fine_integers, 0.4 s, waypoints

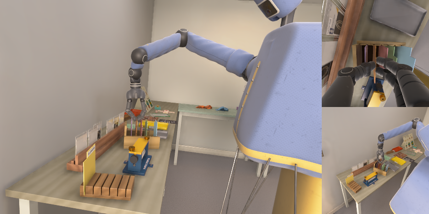R 707 -145 167, -9 -3 -100, -90 -43 10, 0, tips 0 -10 176, 15 10 178, -15 10 177. Camera 299 844 428, 26 -95 -17, -96 -27 9
70687,-14455,16664,25910,-16350,-934,0,0,-970,17634,1517,972,17787,-1517,1022,17739

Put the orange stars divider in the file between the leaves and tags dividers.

70690,-14459,16223,26205,-16505,-595,0,0,91,17137,1517,127,17450,-1517,188,17398
